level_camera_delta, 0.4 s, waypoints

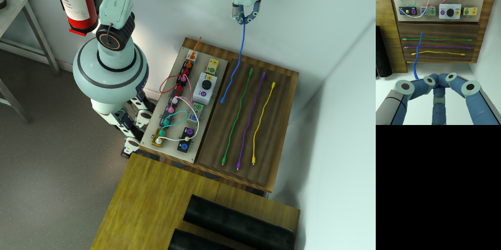R 231 798 747, 14 99 -4, 74 -8 67, 0, tips 0 -5 147, 5 3 147, -6 5 148. Base. Camera 2196, 7 90 43, 100 -8 0

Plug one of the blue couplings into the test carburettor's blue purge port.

R500500500501500501530t500522485i473484477m529482475 B505504500
